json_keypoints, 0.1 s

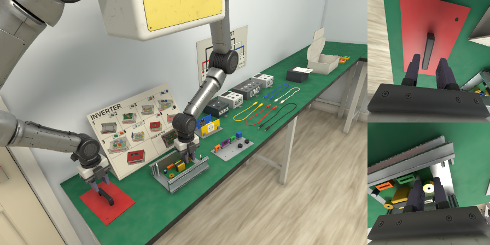R 53 -64 41, 0 0 -100, -23 -97 0, 21. L 164 284 81, -1 0 -100, 7 -100 0, 34. Base. Camera -550 444 694, 66 -55 -52, -68 -72 -10
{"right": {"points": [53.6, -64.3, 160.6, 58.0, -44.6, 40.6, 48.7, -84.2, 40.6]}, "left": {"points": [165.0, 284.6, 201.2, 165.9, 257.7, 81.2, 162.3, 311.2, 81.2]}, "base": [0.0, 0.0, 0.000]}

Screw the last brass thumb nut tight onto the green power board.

{"right": {"points": [51.8, -62.0, 160.6, 63.4, -49.3, 40.6, 39.7, -74.6, 40.6]}, "left": {"points": [164.5, 285.5, 201.5, 165.5, 258.7, 81.5, 161.8, 312.2, 81.6]}, "base": [0.0, 0.1, 0.000]}
